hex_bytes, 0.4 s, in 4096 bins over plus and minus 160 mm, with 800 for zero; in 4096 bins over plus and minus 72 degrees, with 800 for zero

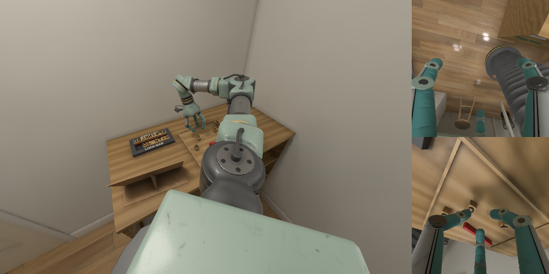R -45 485 598, 27 96 -11, 76 -14 64, 41, tips 0 -28 147, 25 15 147, -24 14 147. L -427 322 -130, 0 100 0, 27 0 96, 142, tips 0 82 147, 71 -41 147, -71 -41 147. Base. Head -74 43. Camera 1411, 0 68 73, 100 0 0

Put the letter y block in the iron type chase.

71CB948E883E780975B72800800800800800800800800800800800800800800800000800800800800800800800800800800800800800800
